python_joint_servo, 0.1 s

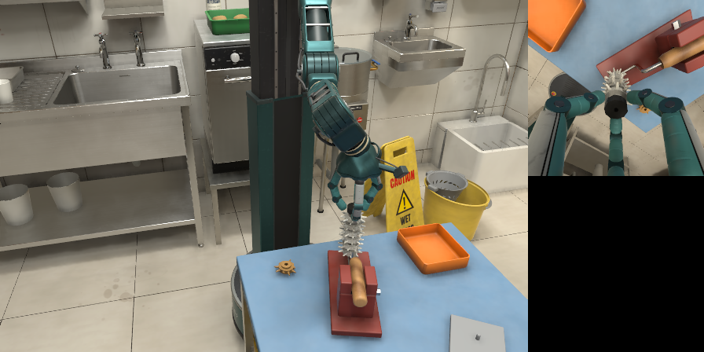R joints 23 49 47 39 -111 74, 595 -146 1029, 0 0 -100, 4 -100 0, 36, tips 0 -26 152, 22 13 152, -23 13 152. Torso joints 830. Base. Camera 1275 -638 1591, -80 33 -50, 39 92 -2
arm.servo_j([0.408, 0.861, 0.829, 0.674, -1.934, 1.287])
arm.gripper.move(0.036)
arm.move_thumb(0.000, -0.026, 0.152)
arm.move_index(0.022, 0.013, 0.152)
arm.move_middle(-0.023, 0.013, 0.152)
torso.move(0.830)
base.move(0.000, 0.000, 0.000)

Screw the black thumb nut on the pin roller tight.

arm.servo_j([0.408, 0.862, 0.827, 0.674, -1.932, 1.290])
arm.gripper.move(0.032)
arm.move_thumb(0.000, -0.023, 0.152)
arm.move_index(0.019, 0.012, 0.152)
arm.move_middle(-0.021, 0.012, 0.152)
